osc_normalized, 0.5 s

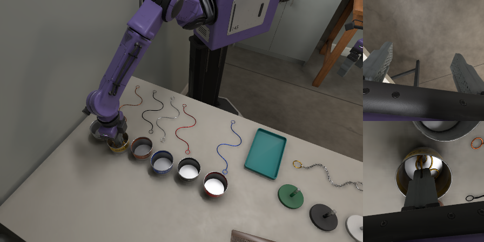R 302 -678 44, 0 0 -100, -76 65 0, 1. L 521 197 198, 0 0 -100, 0 100 0, 94. Camera 799 -687 753, -53 29 -80, 48 88 0

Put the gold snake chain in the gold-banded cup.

[-0.001, -0.001, -0.006, 0.000, 0.000, 0.000, 1.00, 0.000, 0.000, 0.000, 0.000, 0.000, 0.000, -1.00]
